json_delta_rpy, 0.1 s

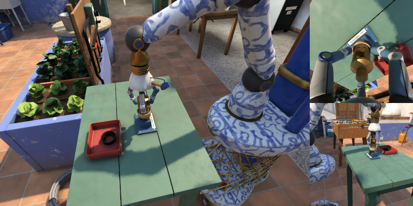R 517 -32 930, 0 0 -100, 95 33 0, 52, tips 0 -34 147, 30 17 146, -30 17 146. Base. Camera 572 439 1359, -16 -73 -67, -97 23 -2

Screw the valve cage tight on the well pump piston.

{"arm": {"rotation": {"roll": 0.1, "pitch": -0.3, "yaw": 12.6}}}
